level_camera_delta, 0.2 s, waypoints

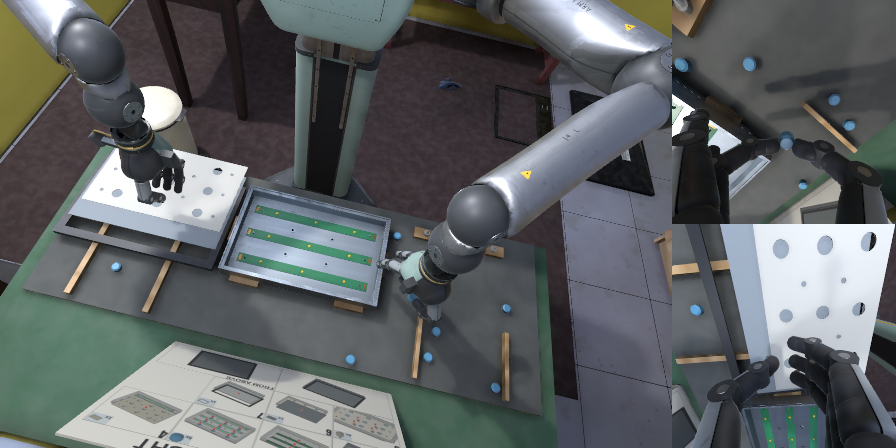R -275 661 410, 0 100 -1, 22 1 98, 10, tips 0 -15 145, 23 13 146, 0 13 146, -23 13 146. L 220 689 217, 1 100 0, 42 -1 -91, 11, tips 0 18 129, 23 -87 141, 0 -11 131, -23 -82 143. Base. Camera 1608, 9 88 47, 99 -11 0

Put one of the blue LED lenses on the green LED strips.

R500500500500500500501t500499501i500501500m500501500r500501500 L462500513501483501489t500496498i500500500m500506497r500500500 B500500500
